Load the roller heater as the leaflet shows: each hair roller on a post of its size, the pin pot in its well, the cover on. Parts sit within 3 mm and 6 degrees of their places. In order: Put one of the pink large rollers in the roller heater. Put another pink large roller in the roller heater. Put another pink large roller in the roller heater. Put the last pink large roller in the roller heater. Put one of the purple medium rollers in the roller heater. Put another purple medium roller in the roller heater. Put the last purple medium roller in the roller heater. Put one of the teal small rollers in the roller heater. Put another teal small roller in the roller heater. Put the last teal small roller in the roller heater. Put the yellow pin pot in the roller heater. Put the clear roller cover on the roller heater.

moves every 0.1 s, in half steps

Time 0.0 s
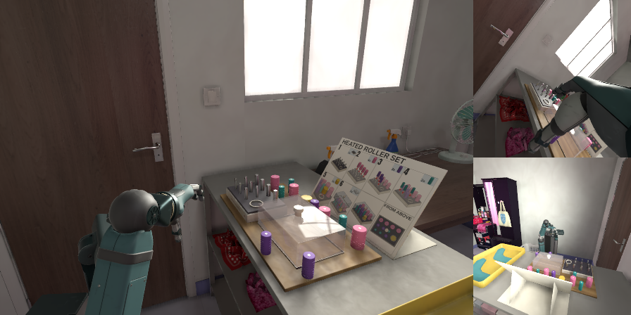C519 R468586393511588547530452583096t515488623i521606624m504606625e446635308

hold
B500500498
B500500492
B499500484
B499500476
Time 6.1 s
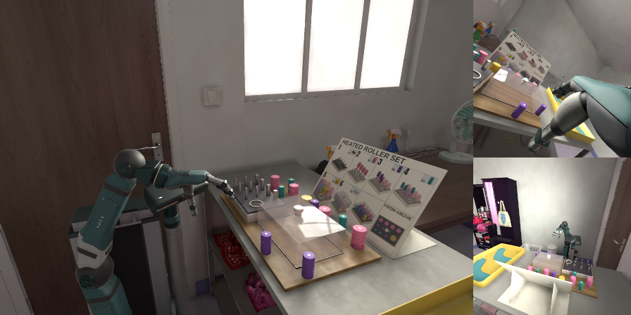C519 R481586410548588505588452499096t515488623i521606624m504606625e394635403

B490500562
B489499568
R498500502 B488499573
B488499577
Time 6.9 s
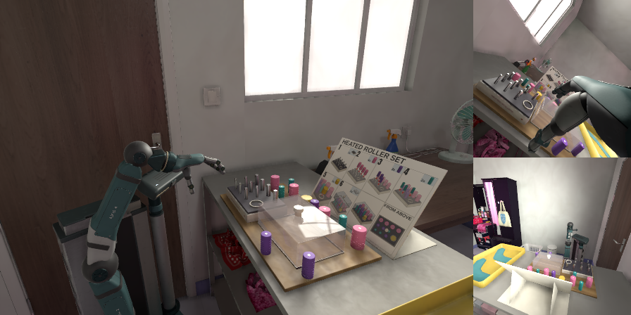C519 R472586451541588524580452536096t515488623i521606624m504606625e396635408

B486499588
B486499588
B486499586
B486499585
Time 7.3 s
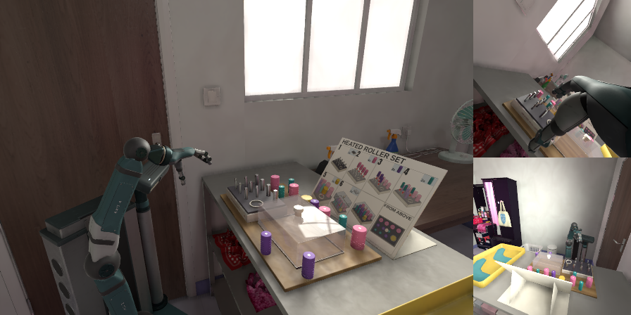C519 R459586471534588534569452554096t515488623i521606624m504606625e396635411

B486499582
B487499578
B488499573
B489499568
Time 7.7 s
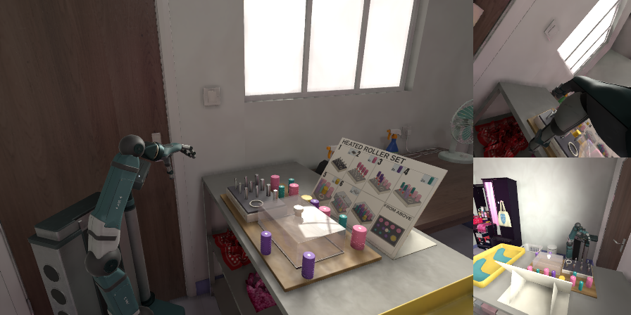C519 R443586486526588540555452568096t515488623i521606624m504606625e395635413

B490499562
B491499555
B493499548
B494499540
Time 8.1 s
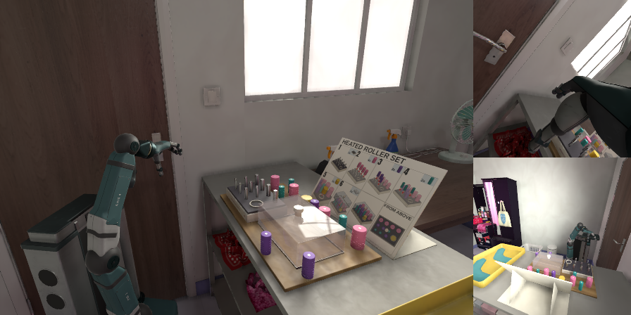C519 R430586495519588544543452576096t515488623i521606624m504606625e394635415

B495499533
B496499524
B497500515
R502500500 B499500507
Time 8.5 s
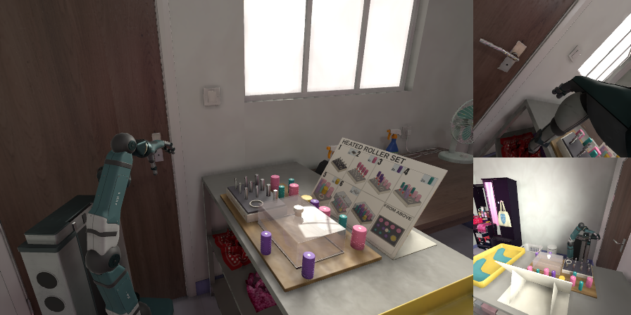C519 R423586498515588545537452579096t515488623i521606624m504606625e393635416

hold
hold
hold
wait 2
R500496500
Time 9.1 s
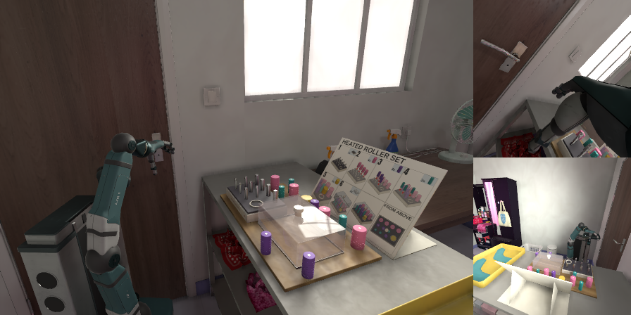C519 R423586498515588545537452580096t515488623i521606624m504606625e394635416

R500492500e500492500
R500484500e500484498
R500476500e498476496
R500470500e500470498
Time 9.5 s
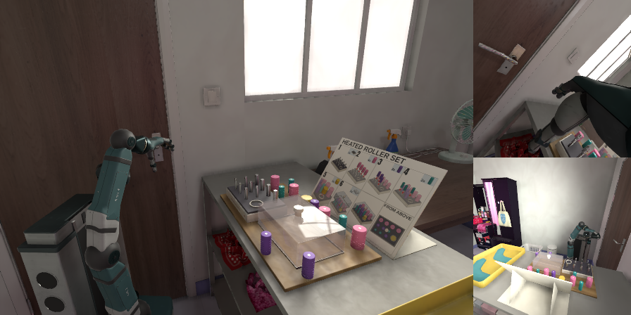C519 R423582499515588545537452580096t515488623i521606624m504606625e394632416

R500466500e500464498
R500458498e500460500
R500452500e502456506
R500446500e505452516
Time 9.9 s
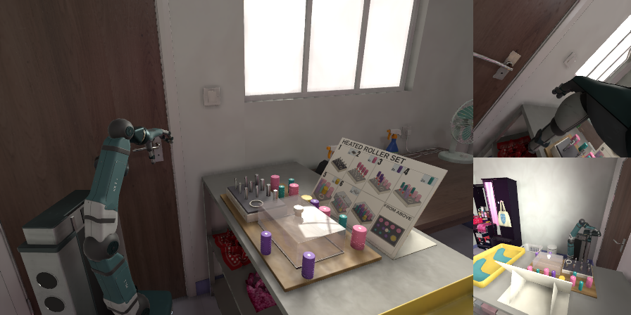C519 R423573498515588546537452580096t515488623i521606624m504606625e394624417

R500450500e505454512
R500454500e502456506
R500456500e500456500
R502456500e500456498
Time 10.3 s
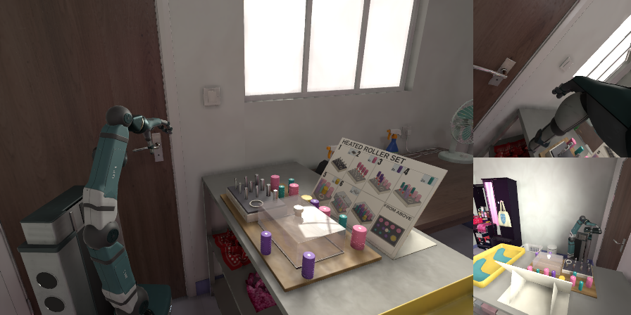C519 R423564499515588545537452580096t515488623i521606624m504606625e395615419

R500456500e498456496
R500456500e498456498
R500456500e500456500
R500454498e500456504
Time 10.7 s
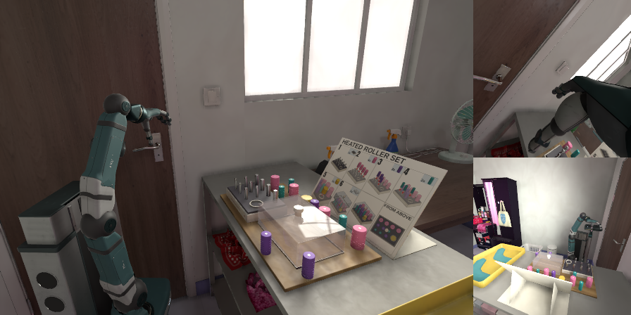C519 R423554498515588545537452580096t515488623i521606624m504606625e395606418

R500456500e500456500
R500458500e498456496
R500456500e500456498
R500456500e500456500
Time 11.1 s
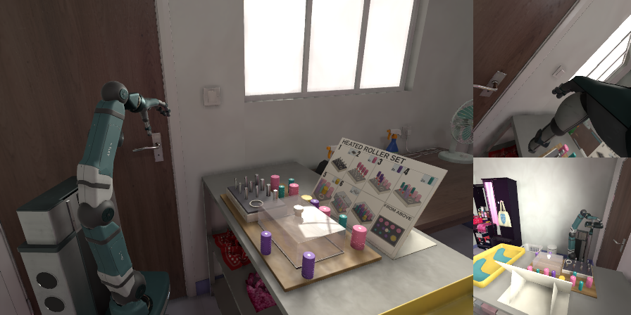C519 R423545498515588545537452580096t515488623i521606624m504606625e395597418

R502458500e500456498
R502454500e500456502
R500454500e500456502
R500456500e500456500
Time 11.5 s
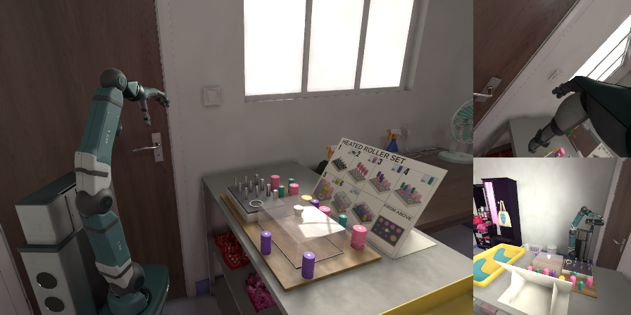C519 R423536499515588545537452580096t515488623i521606624m504606625e395588419

R500458498e498458496
R500458500e498456496
R500456500e500456500
R500456500e500456502
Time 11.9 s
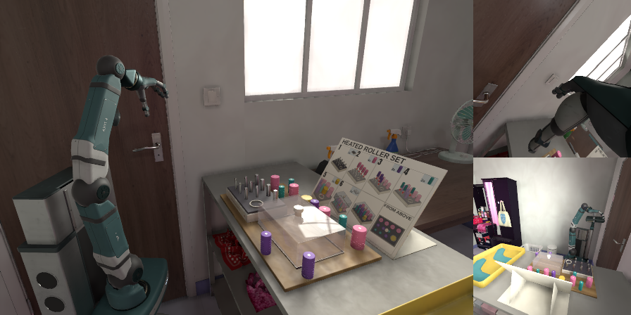C519 R423527498515588545537452580096t515488623i521606624m504606625e395579418

R500456500e500458500
R500456500e500456502
R500456500e500456500
R500456500e500456500
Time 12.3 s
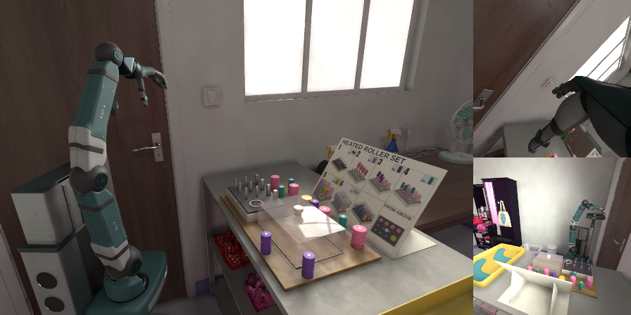C519 R423518499515588545537452580096t515488623i521606624m504606625e395570419

R500458500e498456496
R500458500e498456496
R500454500e500456502
R500454498e500456502
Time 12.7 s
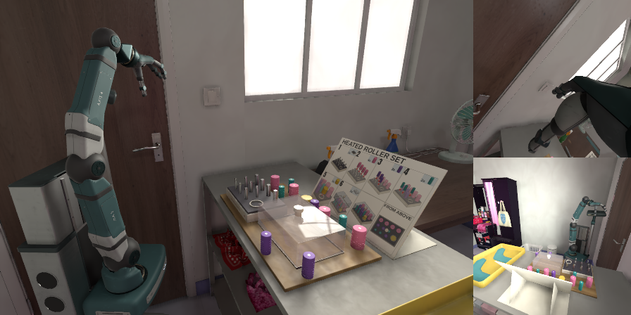C519 R423509499515588545537452580096t515488623i521606624m504606625e395561418

R502456500e500456498
R502458500e498456496
R500454500e500456502
R500456500e500456500
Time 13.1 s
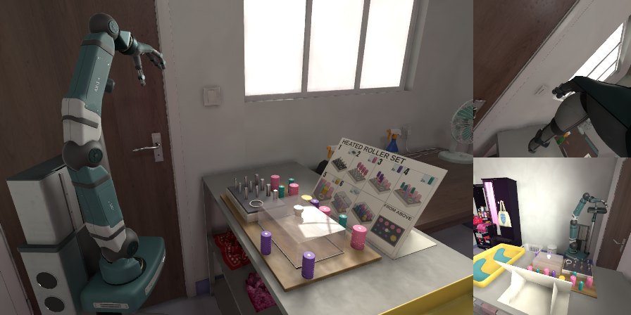C519 R423501499515588545537452580096t515488623i521606624m504606625e395552418

R500456500e500456500
R500456498e500456498
R500456498e500456498
R500462500e498458492
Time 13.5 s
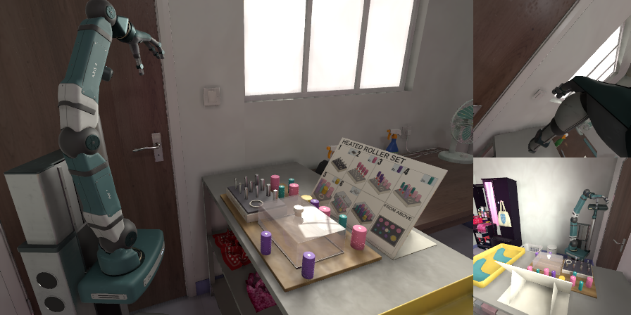C519 R423492498515588545537452580096t515488623i521606624m504606625e394543418

R500468500e493460484
R500474500e493466484
R500480500e498476492
R500488500e500488500
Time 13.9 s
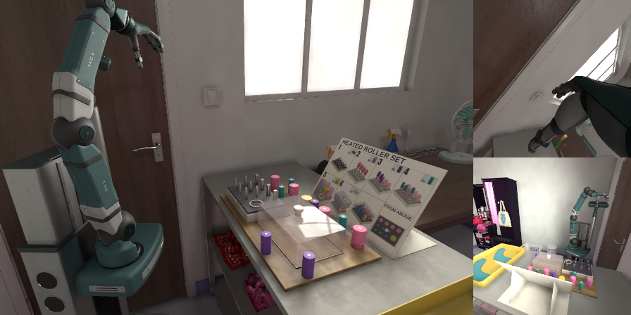C519 R423487499515588545537452580096t515488623i521606624m504606625e393536416

hold
hold
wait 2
Rm500498500
Ri498500500m500481499
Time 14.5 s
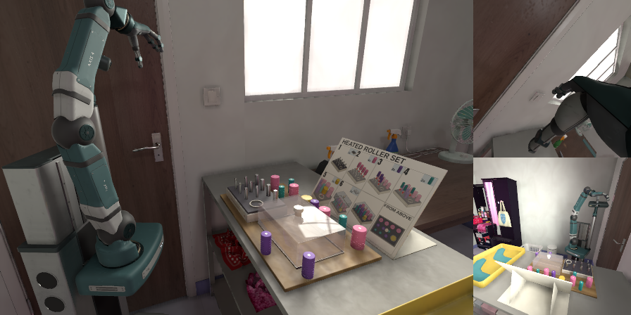C519 R423486498515588545537452580096t515488623i521606624m504605625e393535416

Ri496500500m500456485
Ri495500500m501444462
Rm502457456
Ri498500500m502480467
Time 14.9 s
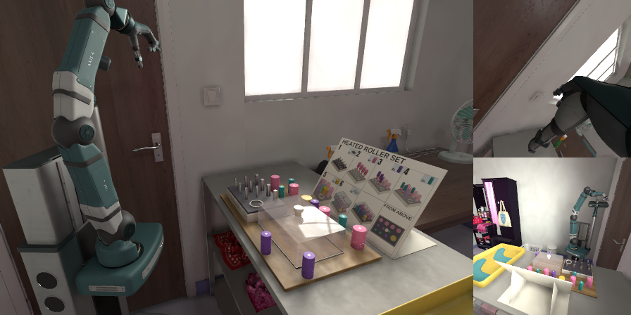C519 R423486498515588545537452580074t515488623i517605624m505549593e393535416

Rm501495486
Rm501498493
Rt500501500i499499500m500500495
R516502507500506500500t500511501i499489501
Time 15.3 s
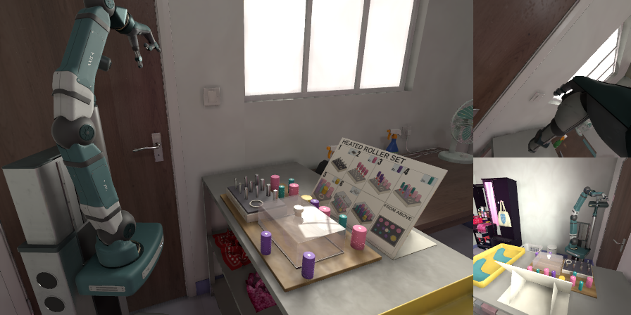C519 R423486498515588545537452580071t515488623i516605624m506543576e393535416

R543506520500514502500t500512501
R570518530500522504500t500515501i500485501
R588532536502526506500t500513500i500487500
R594544533502528508500t500513500i500487500
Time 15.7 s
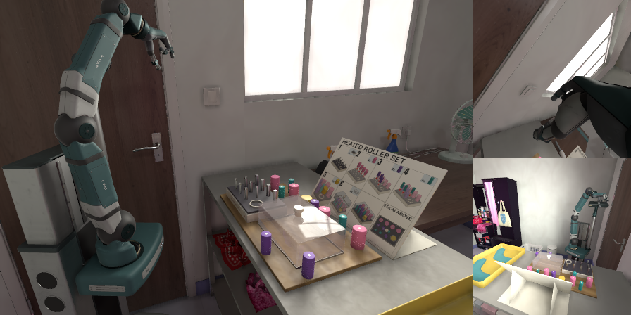C519 R437491505519588543551453572044t515506624i515586625m506544574e393535419

R596554531505528510500t500505500i500497500
R596562529505528512500t500516499i501486499m500500498
R593568523507526512500t500504500i501495500m500500499
R591572521507526512500t501516498i502482498m500500498
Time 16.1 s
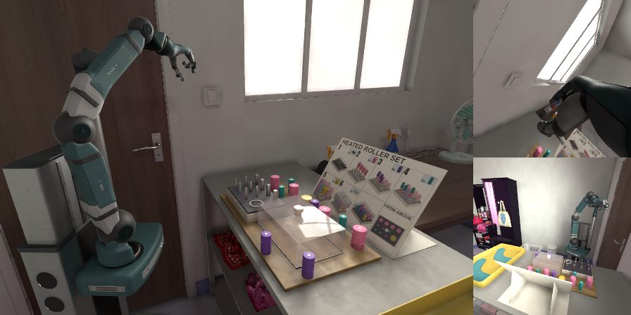C519 R456504511519588543567456560027t515517624i516575625m506544573e391535420

R589576519509524514500t500497500i500504500m500500501
R585578518509524514500
R583578516509522514500i499509501
R583582516509522514500m500500501
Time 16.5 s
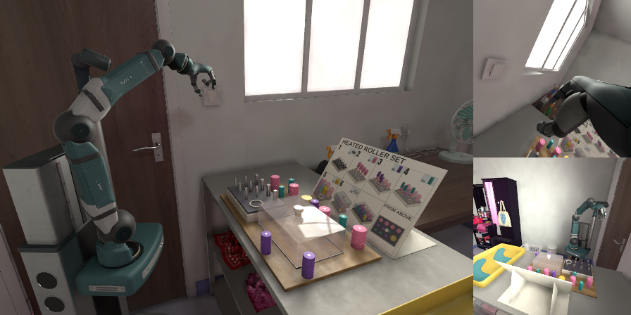C519 R473520515517588545580461545031t515515624i516579625m506544574e391535422

R583584516509522514500
R579586514511520513500
R577584512511520513500
R577586512511520513500
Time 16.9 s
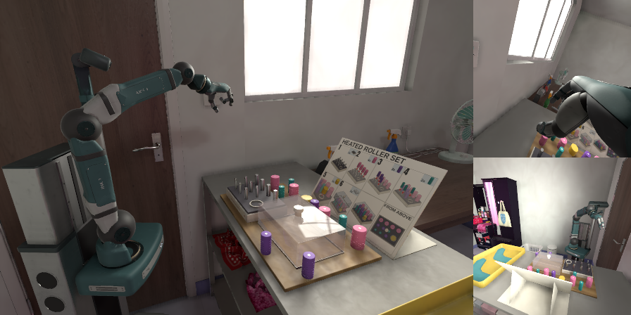C519 R486535518515586549588466532031t515515624i516579625m506544574e393534425

R577588512511520513500
R575590512511518513500
R573590510511518513500
R573590510511518513500
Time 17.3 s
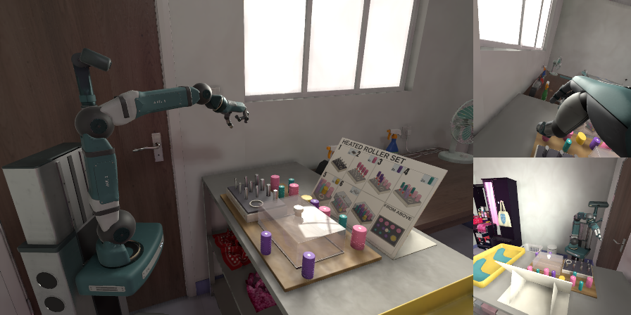C519 R503555522513583554595474516031t515515624i516579625m506544574e400534431

R573590508513518513500
R571592508513518513500
R569592508513518513500
R569592508511518513500
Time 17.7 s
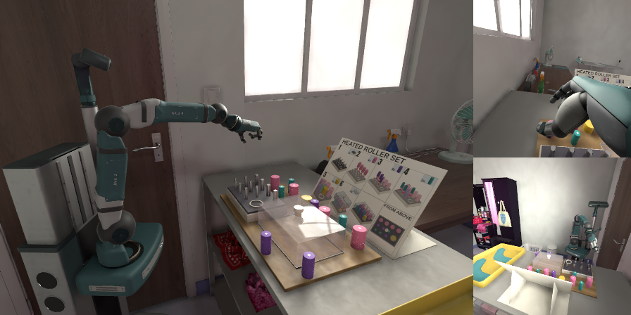C519 R517574524512580559599483502031t515515624i516579625m506544574e409534438

R569592508513516511500
R566594507513516511500
R564594507513518511500
R562594507513516513500
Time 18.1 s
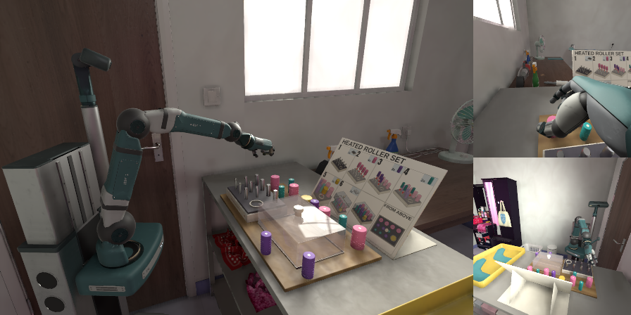C519 R530593526513576564599493489031t515515624i516579625m506544574e421538445

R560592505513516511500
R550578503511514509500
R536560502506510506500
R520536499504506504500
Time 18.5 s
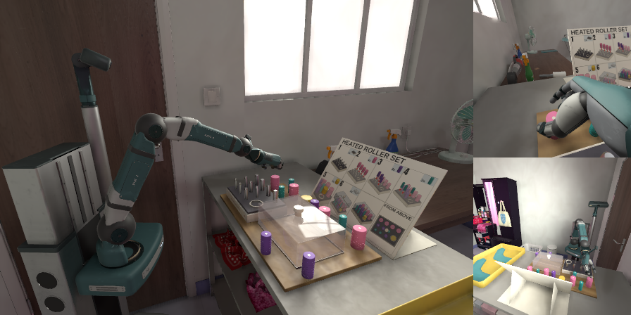C519 R539608528513572568598500481031t515515624i516579625m506544574e432542451

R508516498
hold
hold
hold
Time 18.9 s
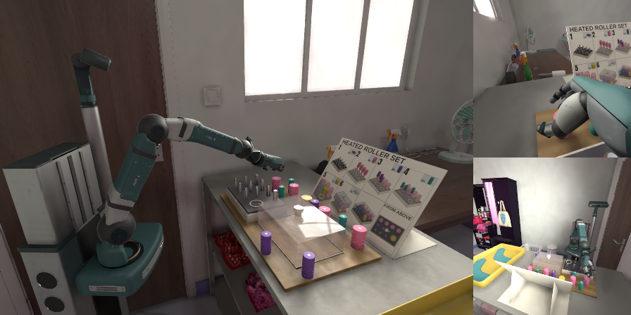C519 R540609528514572568598500480031t515515624i516579625m506544574e433543452

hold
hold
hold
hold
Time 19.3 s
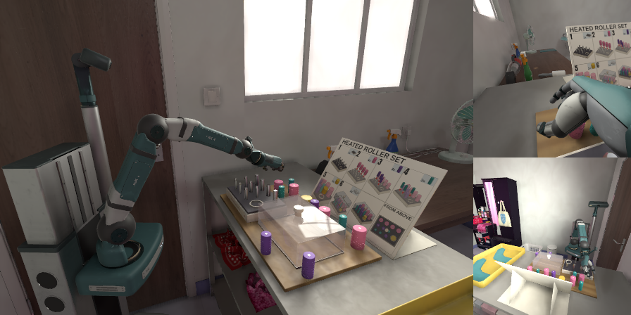C519 R540609528514572568598500480031t515515624i516579625m506544574e433543452

R505504480496502500500
R510508459494504500500
R513510441492506500500
R515510437492506502500
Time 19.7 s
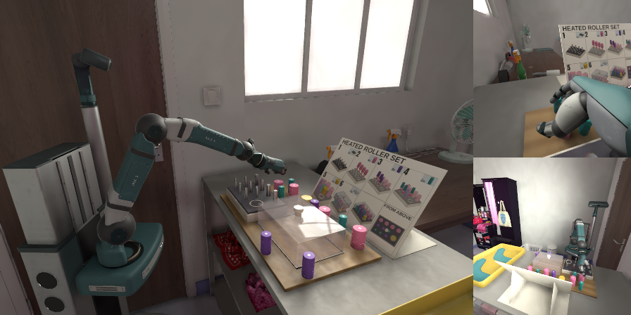C519 R542610521515574566598500478031t515515624i516579625m506544574e433542450

R513508445492506502500
R510506459
R505504478498502500500
R503502490
